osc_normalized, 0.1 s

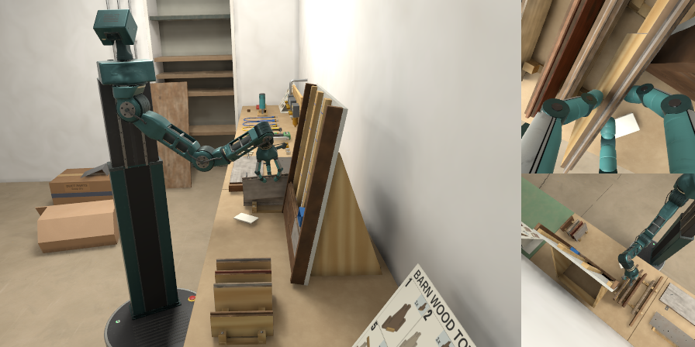R 273 498 1010, -4 13 -99, 91 -41 -9, 29, tips 0 -15 155, 24 14 152, -23 14 152. Base. Camera 1666 -202 1589, -85 40 -34, 43 90 -2

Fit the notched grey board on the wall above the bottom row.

[-0.006, -0.021, 0.034, 0.100, -0.063, 0.005, 0.80, 0.000, 0.000, 0.000, 0.000, 0.000, 0.000, 0.000, 0.000, 0.000, 0.000, 0.000, 0.000]
